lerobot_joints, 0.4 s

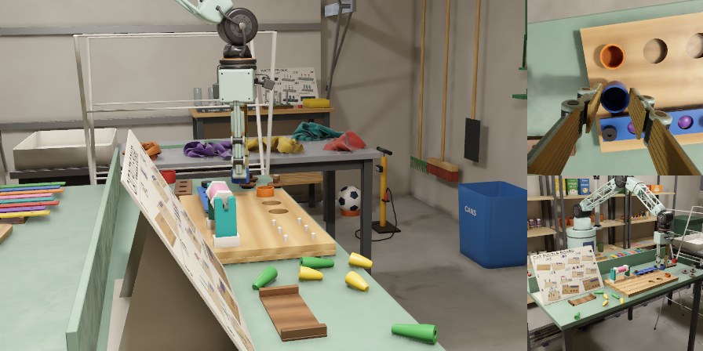R joints -5 60 67 1 53 -160, 1014 95 105, 0 1 -100, -26 -96 -1, 44. Torso joints 228. Base. Camera 782 -1412 396, 18 96 -20, 98 -19 -2
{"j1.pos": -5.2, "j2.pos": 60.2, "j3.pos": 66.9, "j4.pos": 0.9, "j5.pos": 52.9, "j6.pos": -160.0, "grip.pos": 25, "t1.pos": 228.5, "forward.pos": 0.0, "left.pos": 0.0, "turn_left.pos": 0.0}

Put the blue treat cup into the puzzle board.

{"j1.pos": -0.9, "j2.pos": 65.1, "j3.pos": 56.8, "j4.pos": 0.3, "j5.pos": 58.1, "j6.pos": -159.7, "grip.pos": 19, "t1.pos": 228.4, "forward.pos": 0.0, "left.pos": 0.0, "turn_left.pos": 0.0}
